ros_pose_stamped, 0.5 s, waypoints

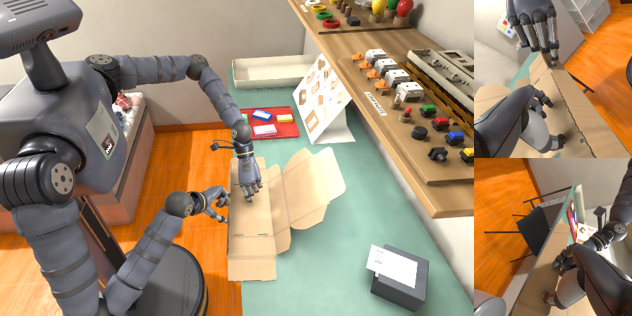R 411 -60 911, 58 -5 -82, 8 100 -1, 32, tips 13 15 124, 14 81 125, 6 43 74, -10 40 66, -22 39 60. L 501 49 867, 19 -1 -98, 6 100 0, 38, tips 13 -11 124, 14 -83 125, 6 -44 73, -10 -41 65, -22 -39 59. Base. Camera 449 -629 1664, 2 74 -68, 100 -6 -4
right_pose: {position: {x: 0.4114, y: -0.0599, z: 0.9106}, orientation: {x: 0.036, y: 0.952, z: -0.015, w: 0.303}}
right_gripper: {position: 0.0321}
right_thumb: {thumb_x: 0.0127, thumb_y: 0.0149, thumb_z: 0.1240}
right_index: {index_x: 0.0138, index_y: 0.0806, index_z: 0.1254}
right_middle: {middle_x: 0.0063, middle_y: 0.0434, middle_z: 0.0741}
right_ring: {ring_x: -0.0099, ring_y: 0.0403, ring_z: 0.0662}
right_little: {little_x: -0.0216, little_y: 0.0392, little_z: 0.0596}
left_pose: {position: {x: 0.5012, y: 0.0487, z: 0.8667}, orientation: {x: 0.029, y: 0.995, z: -0.004, w: 0.097}}
left_gripper: {position: 0.0376}
left_thumb: {thumb_x: 0.0129, thumb_y: -0.0106, thumb_z: 0.1237}
left_index: {index_x: 0.0137, index_y: -0.0825, index_z: 0.1247}
left_middle: {middle_x: 0.0063, middle_y: -0.0437, middle_z: 0.0725}
left_ring: {ring_x: -0.0097, ring_y: -0.0405, ring_z: 0.0652}
left_little: {little_x: -0.0217, little_y: -0.0389, little_z: 0.0589}
base: {forward: 0.0000, left: 0.0000, turn_left: 0.000}

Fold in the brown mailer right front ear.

right_pose: {position: {x: 0.3676, y: -0.1181, z: 0.9022}, orientation: {x: 0.039, y: 0.966, z: 0.007, w: 0.254}}
right_gripper: {position: 0.0528}
right_thumb: {thumb_x: 0.0151, thumb_y: 0.0011, thumb_z: 0.1244}
right_index: {index_x: 0.0148, index_y: 0.0930, index_z: 0.1252}
right_middle: {middle_x: 0.0062, middle_y: 0.0435, middle_z: 0.0746}
right_ring: {ring_x: -0.0099, ring_y: 0.0399, ring_z: 0.0661}
right_little: {little_x: -0.0210, little_y: 0.0392, little_z: 0.0595}
left_pose: {position: {x: 0.4984, y: 0.0519, z: 0.8505}, orientation: {x: 0.033, y: 0.996, z: -0.003, w: 0.087}}
left_gripper: {position: 0.0357}
left_thumb: {thumb_x: 0.0151, thumb_y: -0.0127, thumb_z: 0.1248}
left_index: {index_x: 0.0154, index_y: -0.0816, index_z: 0.1252}
left_middle: {middle_x: 0.0063, middle_y: -0.0437, middle_z: 0.0727}
left_ring: {ring_x: -0.0098, ring_y: -0.0406, ring_z: 0.0647}
left_little: {little_x: -0.0214, little_y: -0.0390, little_z: 0.0585}
base: {forward: -0.0001, left: 0.0000, turn_left: 0.000}
